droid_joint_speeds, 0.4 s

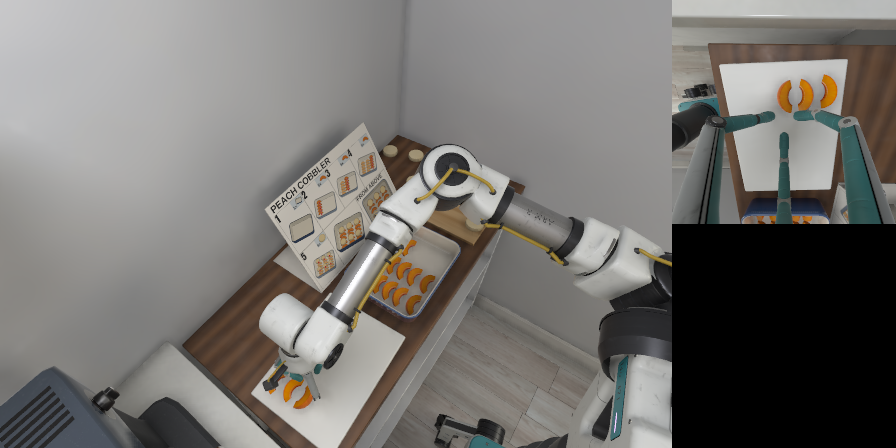R joints 111 4 -113 92 109 -69 120, 555 111 80, -1 0 -100, 78 -63 0, 33, tips 0 -22 199, 20 12 199, -19 12 199. Torso joints 343. Base. Camera 301 315 989, 36 -53 -77, -87 -48 -7

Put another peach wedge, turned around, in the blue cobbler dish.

[-0.04, -0.05, -0.03, -0.06, 0.00, 0.01, 0.10, 0.81, 0.000, 0.000, 0.000, 0.000, 0.000, 0.000, 0.000, 0.000, 0.000, 0.001, 0.000, 0.000, 0.000]
